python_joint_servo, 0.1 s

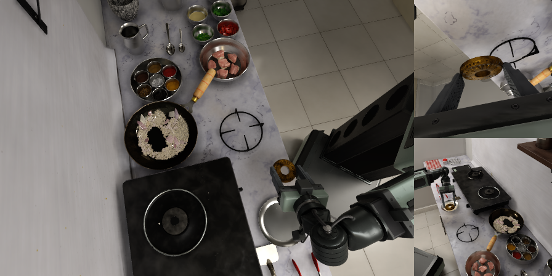R joints 34 11 -45 -105 -75, 337 -407 954, -59 -42 -69, 57 -82 1, 69. Torso joints 631. Camera 583 -528 1665, -28 -18 -94, -52 85 -1
arm.servo_j([0.599, 0.011, -0.780, -1.824, -1.302])
arm.gripper.move(0.069)
torso.move(0.631)

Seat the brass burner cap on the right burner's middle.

arm.servo_j([0.604, 0.010, -0.764, -1.816, -1.302])
arm.gripper.move(0.058)
torso.move(0.654)
